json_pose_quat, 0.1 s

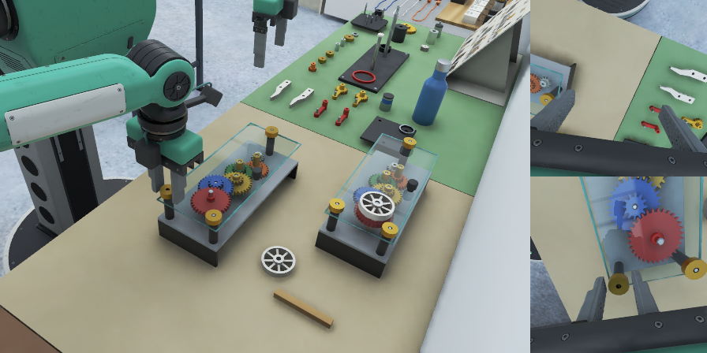R 469 -184 109, -1 0 -100, 100 -3 -1, 33. L 423 194 202, 1 0 -100, -18 98 -1, 110. Base. Camera 843 -570 605, -35 67 -65, 85 52 9
{"right": {"position": [0.469, -0.184, 0.109], "rotation": [0.003, -0.719, -0.695, 0.003], "gripper": 0.033}, "left": {"position": [0.423, 0.194, 0.202], "rotation": [0.007, -0.090, 0.996, -0.003], "gripper": 0.110}, "base": [0.000, 0.000, 0.000]}

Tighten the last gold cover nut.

{"right": {"rotation": [0.005, -0.608, -0.794, 0.000]}, "left": {"rotation": [0.007, -0.090, 0.996, -0.002]}}
